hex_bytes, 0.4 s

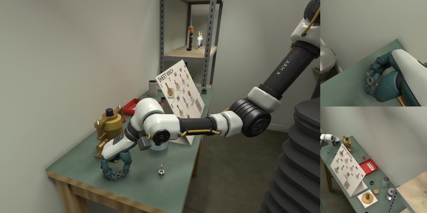R -129 416 411, 0 100 0, -99 0 -11, 16, tips 16 29 125, 25 62 125, 6 59 126, -10 43 56, -22 42 51. Base. Camera 434, 0 41 91, 100 -1 0

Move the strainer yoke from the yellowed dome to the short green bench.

8008008008008008006387FF7387FF7F18E57FE8018F27FE8017F285D8067DB82F800800800
